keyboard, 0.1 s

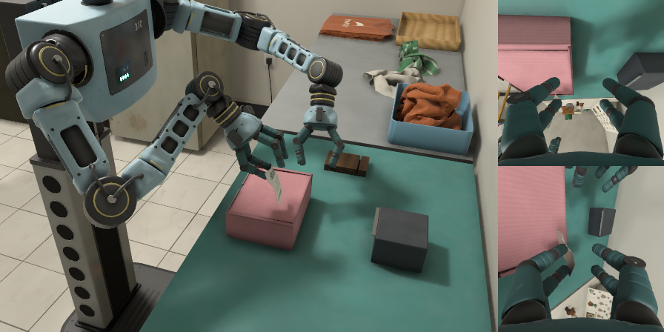R 55 570 873, 68 71 -20, 69 -70 -17, 34, tips 18 -26 131, 19 24 131, -19 23 131, -19 -26 131. L 168 627 973, -10 79 -61, 96 -7 -25, 59, tips 18 38 131, 19 -37 131, -19 -38 131, -19 38 131. Base. Camera 767, 0 55 83, 100 0 0

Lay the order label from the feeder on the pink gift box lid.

R> d5 w11 e1 l2 x1 L> x1
